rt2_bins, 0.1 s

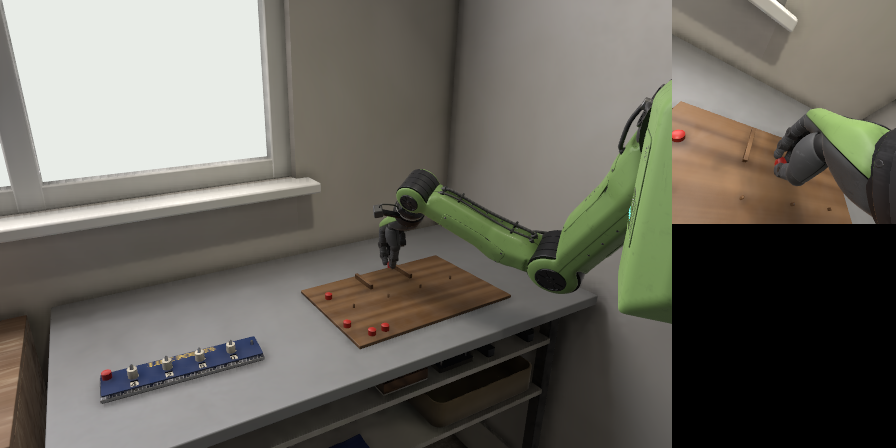R 551 -396 74, 1 0 -100, 65 -76 0, 6, tips 15 35 124, 24 55 125, 5 57 125, -10 43 56. Base. Camera 169 563 538, 45 -83 -34, -88 -47 -1

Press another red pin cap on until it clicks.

0 128 128 128 128 128 128 255 128 129 128 128 128 128 128 128 128 128 128 128 134 128 137
